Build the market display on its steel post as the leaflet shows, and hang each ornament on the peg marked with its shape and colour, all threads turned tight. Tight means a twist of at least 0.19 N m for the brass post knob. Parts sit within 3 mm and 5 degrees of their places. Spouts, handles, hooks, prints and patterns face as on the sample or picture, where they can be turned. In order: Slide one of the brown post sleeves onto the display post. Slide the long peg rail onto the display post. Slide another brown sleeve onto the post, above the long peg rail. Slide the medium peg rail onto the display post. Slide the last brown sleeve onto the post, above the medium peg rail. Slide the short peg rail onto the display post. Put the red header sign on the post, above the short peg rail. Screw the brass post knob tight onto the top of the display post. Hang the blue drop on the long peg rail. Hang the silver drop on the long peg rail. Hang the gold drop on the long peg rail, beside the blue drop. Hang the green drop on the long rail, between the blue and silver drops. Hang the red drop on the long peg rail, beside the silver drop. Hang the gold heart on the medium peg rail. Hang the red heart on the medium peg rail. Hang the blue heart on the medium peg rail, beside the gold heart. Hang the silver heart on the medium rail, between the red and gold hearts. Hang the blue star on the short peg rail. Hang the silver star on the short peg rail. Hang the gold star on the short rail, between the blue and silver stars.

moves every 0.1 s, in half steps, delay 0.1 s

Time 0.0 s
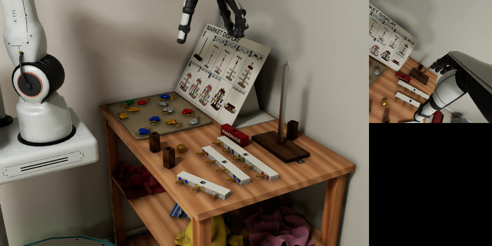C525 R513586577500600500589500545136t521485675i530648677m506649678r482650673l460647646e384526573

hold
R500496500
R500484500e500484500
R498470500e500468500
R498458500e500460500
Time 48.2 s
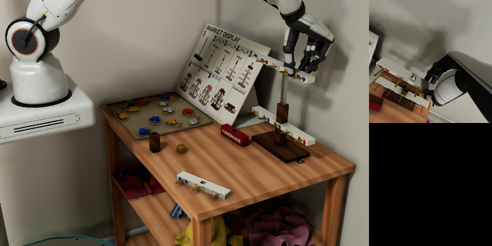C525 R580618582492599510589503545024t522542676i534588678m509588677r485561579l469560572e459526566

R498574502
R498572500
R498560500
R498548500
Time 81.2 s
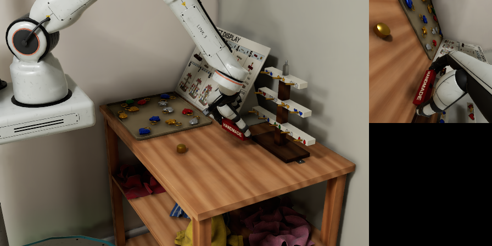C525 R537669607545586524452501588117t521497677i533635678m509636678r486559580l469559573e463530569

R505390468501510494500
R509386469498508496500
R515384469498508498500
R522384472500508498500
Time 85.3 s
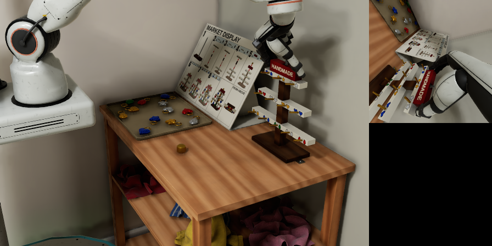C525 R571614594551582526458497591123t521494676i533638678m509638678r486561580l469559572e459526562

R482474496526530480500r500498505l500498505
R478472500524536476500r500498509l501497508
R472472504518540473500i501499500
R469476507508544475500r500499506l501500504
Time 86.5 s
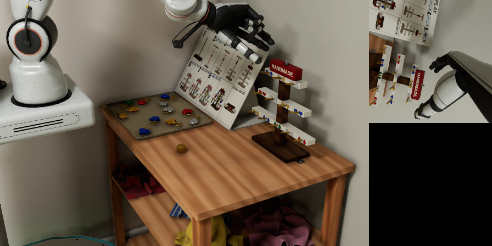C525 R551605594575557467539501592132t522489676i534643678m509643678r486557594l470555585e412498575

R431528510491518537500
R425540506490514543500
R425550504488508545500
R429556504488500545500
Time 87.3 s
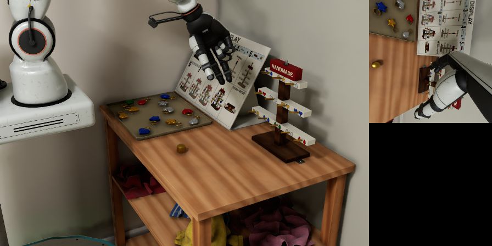C525 R520625594532581451533539586132t522489676i534643678m509643678r486557594l470555585e411498577

R441576485515480537500
R443582483523482532500
R446586479528486528500
R450592476532490523500
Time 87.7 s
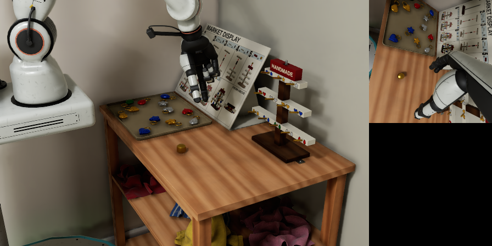C525 R506642593516592464509535593132t522489676i534643678m509643678r486557594l470555585e422501576

R456594476534496519500
R464584477531504513500
R475572482527508508500
R485552487522510506500
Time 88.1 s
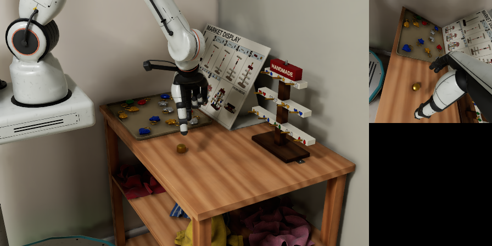C525 R494664590502600491503509600132t522489676i534643678m509643678r486557594l470555585e443511567

R495530492514508503500
R498512496506504501500
hold
hold
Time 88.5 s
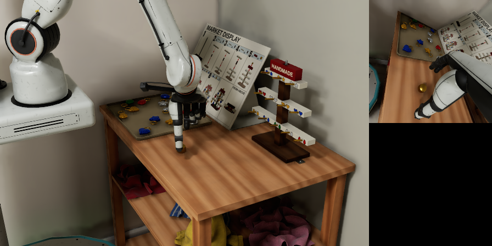C525 R493670589500600500507500600132t522489676i534643678m509643678r486557594l470555585e447515564

Rt500504500i500496500m500497500
Rt500510500i500490500m500492500
Rt500513500i500487500m500488500
Rt500513500i500487500m500488500
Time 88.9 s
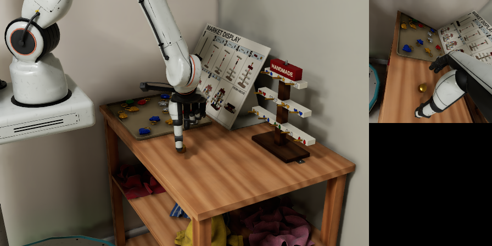C525 R493670589500600500507500600119t522496677i534636678m509638678r486557594l470555585e447515564

Rt500513500i500487500m500488500
Rt499513500i500487500m500488500
Rt500512500i500487500m500488500
Rt500511500i500487500m500488500
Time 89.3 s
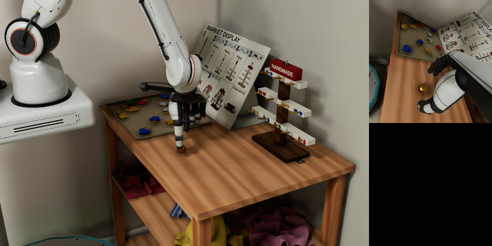C525 R493670589500600500507500600087t521513677i534619678m509622678r486557594l470555585e447515564

Rt500510500i500488500m500488500
Rt500510500i500488500m500488500
Rt500509500i500488500m500488500
Rt500509500i500490500m500488500
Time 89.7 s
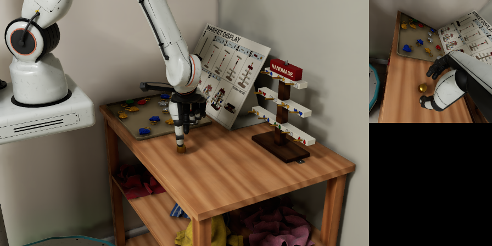C525 R493670589500600500507500600062t521524677i534605678m509609678r486557594l470555585e447515564

Rt500509500i500496500m500495500
Rt500508500i500498500m500495500
Rt500502500i500498500l500500499
Rt501512497i499491498m500491497r500500497l500501497
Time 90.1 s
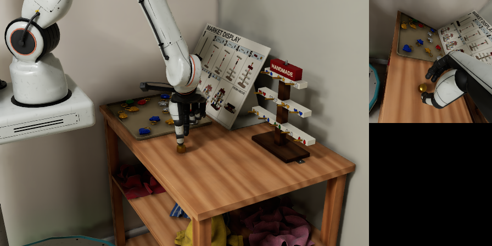C525 R493670589500600500507500600041t521535677i534597678m509598678r486557594l470555585e447515564

Rt500502500i500499500m500498500r500499500l500501500
Rt501511498i499496499m500495499r500500498l501500499
Rt499496501i500505501m500503501r500500502l501500502
Rm500502501
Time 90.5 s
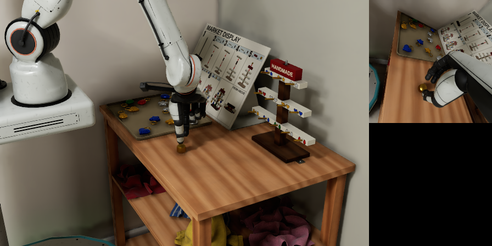C525 R493670589500600500507500600029t522543675i533592677m509593677r486557593l470556583e447515564

Rl500500501
hold
hold
R496512502
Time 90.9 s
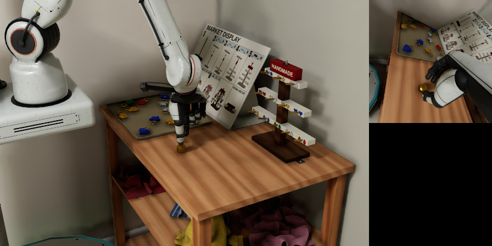C525 R493670589500600500507500600037t521538676i533596678m509596678r486557594l470556585e447515564

R496526502
R498532502
R500530500
R498528500
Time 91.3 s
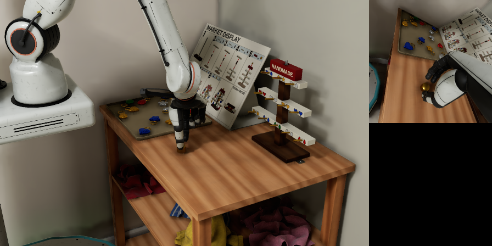C525 R493676590500600500507500600037t521537676i533596678m509596678r486557594l470556585e452519563

R498522500
R498512500
hold
hold
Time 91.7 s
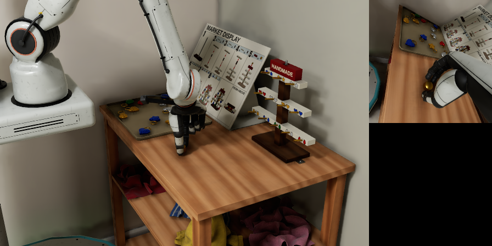C525 R492679590500600500507500600037t521537676i533596678m509596678r486557594l470556585e454521563

Rt500502501i500498501m500497500
Rt500504501i500496501m500494500
Ri500495500
Rt500506500i500493500m500494500
Rt500506500i500493500m500494500
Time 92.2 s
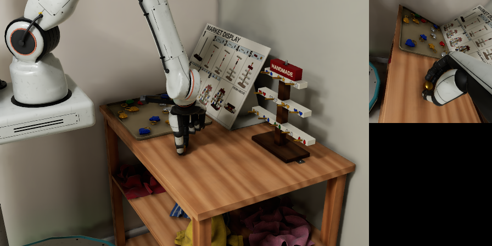C525 R492679590500600500507500600027t521542677i533590678m509590678r486557594l470556585e454521563

Rt500506500i500494500m500494500
Rt500500499i500493499m500499499
Rt500508498i500496499m500496498r500500499l500500499
Rt501515496i499494498m500494497r500500496l501500496
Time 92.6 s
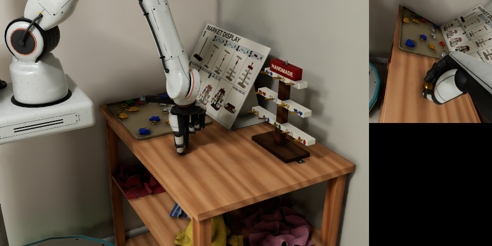C525 R492679590500600500507500600022t521542677i534585679m509587678r486557594l470556584e454521563

Rt502519495i499494498m500493497
Rt502514496i499495498m500494498r500500496l501501496
Rr500500496l501501496
Ri499494498r500500496
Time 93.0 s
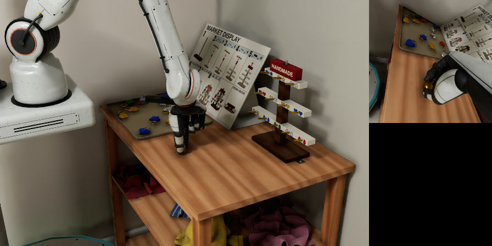C525 R492679590500600500507500600020t522545677i534586678m509587678r486557589l470557580e454521563

Rr500501496l501501497
Rm500493497r500501496l500501497
R500496500
R502482500t501514496i498493498r499501496l500501497
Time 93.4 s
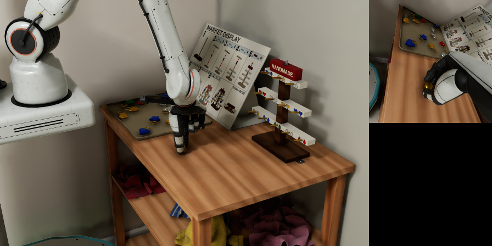C525 R492679590500600500507500600020t522545677i534586678m509587678r486557584l470558576e454521563

R504464500500502500500t501515496l500501497
R514442503500504500500r500501497
R526422506500504500500t502516496i499492498m499492497r500502498l500501498
R541406510500504500500t502518495i499491497m499491496
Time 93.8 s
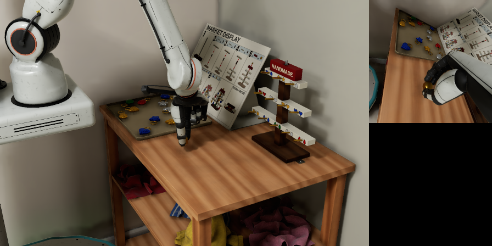C525 R496667590500600500510500600020t522545677i534586678m509587678r486558580l469559573e446514564

R555400511500504500500r499502499
R565400510500506502500i498491497r499502499
R571400510500506502500
R575406510500506500500
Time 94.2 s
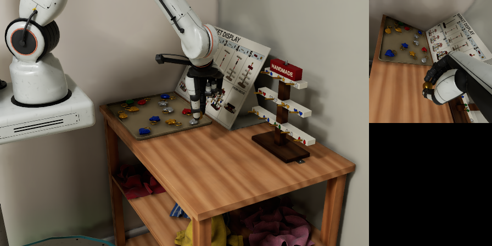C525 R510646593500600500514500599020t522545677i534586678m509587678r485561579l469560572e438508567

R580410509500506500500
R582414507500506500500
R584414507500506498500
R586416505500506498500
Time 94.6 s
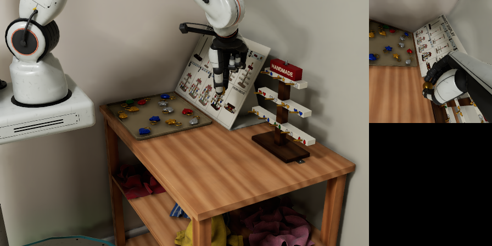C525 R526629594500600499517501598020t522545677i534586678m509587678r485561579l469560572e438508568

R590416504500506498500
R592424504500508500500
R596426502500508498500
R596432500500508498500
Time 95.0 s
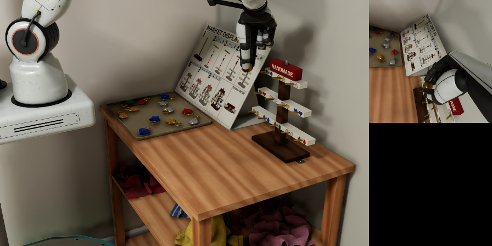C525 R546612595499600499523501597020t522545677i534586678m509587678r485561579l469560572e445513569

R595440498502508498500
R589456498502508498500
R577476497500508498500
R554496497500508496500
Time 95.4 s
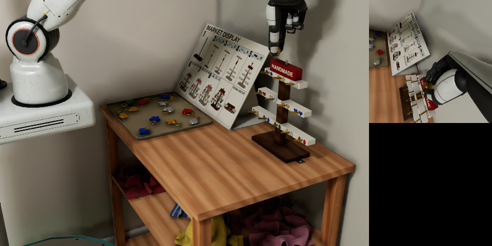C525 R568600595498600500529501596020t522545677i534586678m509587678r485561579l469560572e462529568

R528514498500506496500
R510514497
R500504500
hold
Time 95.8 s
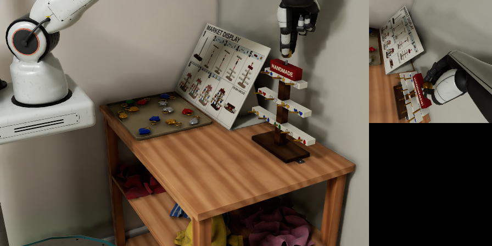C525 R573603594499600500532501595020t522545677i534586678m509587678r485561579l469560572e464532568

hold
R500504500
R502508500
R500510500
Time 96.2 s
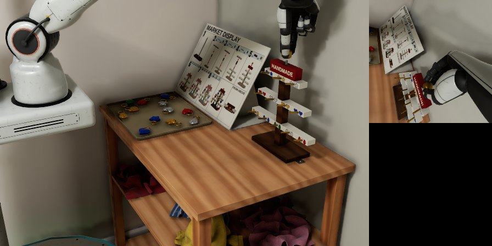C525 R573604594500600500532500595020t522545677i534586678m509587678r485561579l469560572e464532568

R498510502
R498510500
R498510500
R498508500
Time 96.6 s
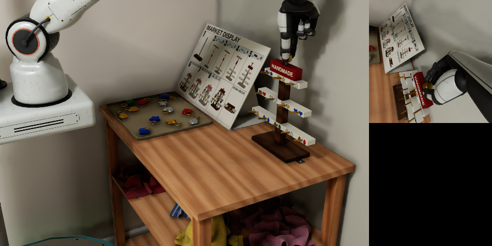C525 R573606594500600500531500595020t522545677i534586678m509587678r485561579l469560572e465533568

R498506502
R498502500
hold
Rm500492498
hold
R498502500500502500500
R498502500500514500500
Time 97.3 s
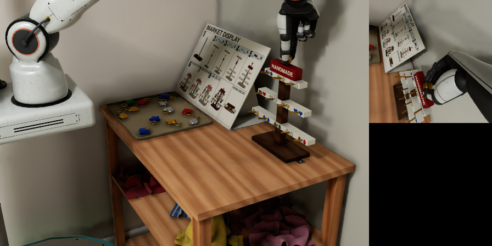C525 R573607594500600500532500595020t522545677i534586678m509586678r485561579l469560572e465533568

R498502500502528500500
R498502500500546500500
R498502500500562498500
R498500498500566498500
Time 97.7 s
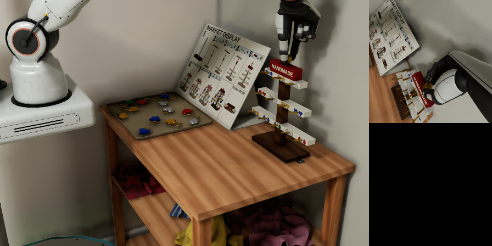C525 R573607594499600500555501583020t522545677i534585678m509586678r485561579l469560572e456523569

R498500498500568498500
R498500498498556498500
R498500498498540498500
R498500498498522498500
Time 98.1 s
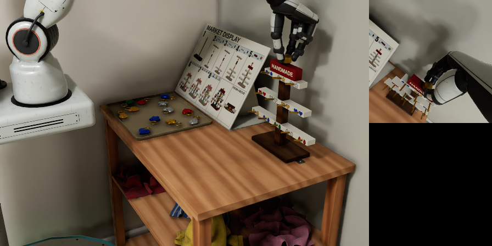C525 R573607594499600501586500551020t522545677i534586678m509586678r485561579l469560572e447515573

R498500498498508498500
hold
hold
R502500500500500498500t500515496i499493498m500494497
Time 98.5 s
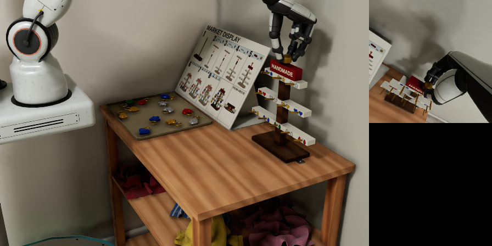C525 R573607594500600500590500544020t522545677i534586678m509586678r485561579l469560572e446514573

R508500503502500496500t500506499i499497499m500498499
R510498503503498494500t500500499i500501500m500501500
R512498505503498494500t500500499i500503500m500502500
R509500511503494494500t499502499i500504500m500504500
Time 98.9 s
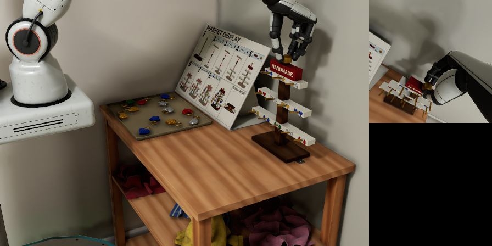C525 R574607595502600501590498544023t523541678i533584678m509585678r485561579l469560572e446514573

R504500518502490496500t499503499i500504500m500504500
R502502524502486498500t500503499i500506500m500507500r500499501l500499501
R502502528502482498500t501500498i500511500m500510500r500498506l501498505
R506502529500480498500t502503498i500509500r500498505l500498504
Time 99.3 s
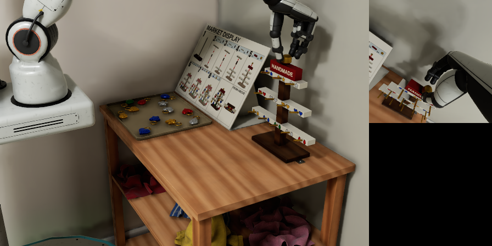C525 R575607597504600502587496550037t520532678i534590678m509590678r485561579l469559572e448515573

R508502527500480498500r500498509l501498508
R512500523502480498500t500508499i500501500m500501500r500500506l500499505
R517500517502480500500t498509499r500500505l501500504
R519500510502480500500t496509499r500500503l501500502
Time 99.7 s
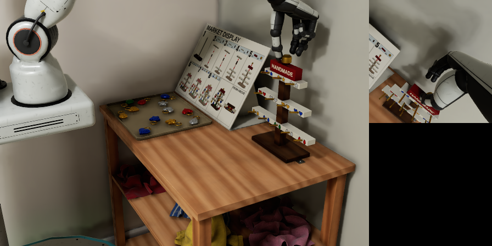C525 R577607604503600503578496563047t526530677i534598678m509598678r486558589l469557580e453519574

R522498504502480498500t494508499r500500503l501500502
R521498494500480498500t492505499l500500502
R517498485500480498500t491501500r500499502l500500502
R510498479502480498500t494497501
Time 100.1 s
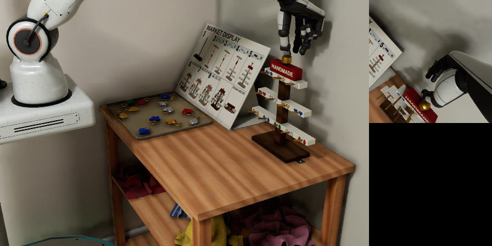C525 R582607605503600503568496573036t522541675i534598678m509598678r486558592l469557583e460526573

R502498474502480498500t495494501r500499501l501499501
R492498475502480500500t497492501l501499501
R486500481500480500500t500491501
R481500482500482500500t502490502
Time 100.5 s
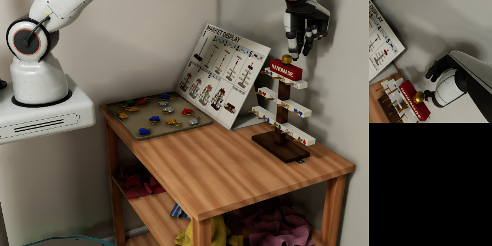C525 R582607600503600504557495582037t516540675i534598678m509598678r486557594l470556584e463530570

R477498486500482500500t504491502
R475498490502488502500t505491502
R474500494t506494501
R474500500t507496501
